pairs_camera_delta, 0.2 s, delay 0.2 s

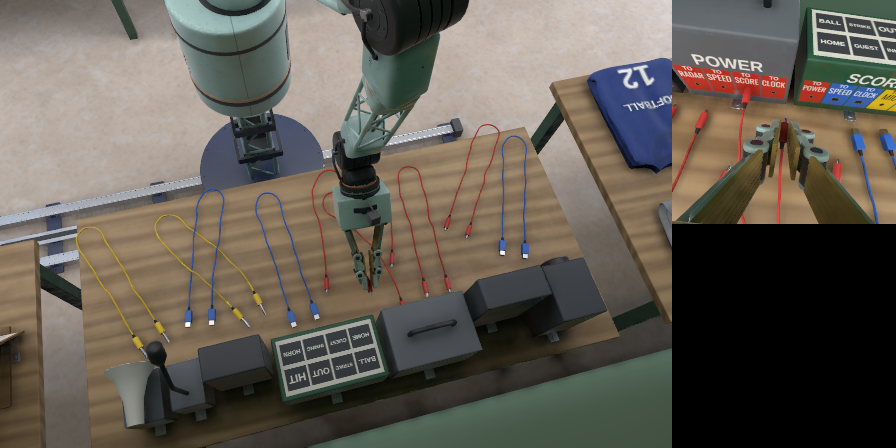R 80 133 1274, 11 88 47, -98 18 -11, 11. Base. Camera 1302, 2 -38 -92

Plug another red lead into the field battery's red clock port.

position x=+27 y=+19 z=+8 rotation rx=-0.3 ry=-0.4 rz=-2.1 grip=-11 | base forward=+0 left=+0 turn_left=+0.0
